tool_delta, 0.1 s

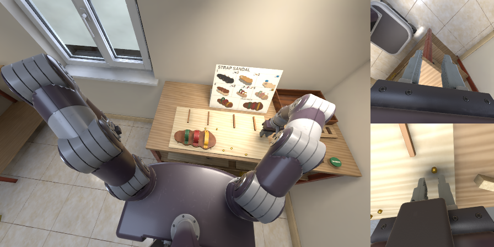R 496 786 386, -2 100 -1, 99 2 -14, 24. L -355 683 295, -1 100 1, -42 -1 91, 38. Base. Camera 849, 0 86 51, 100 0 0

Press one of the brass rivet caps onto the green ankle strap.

R503508502499500500500 L500500500 B500500500
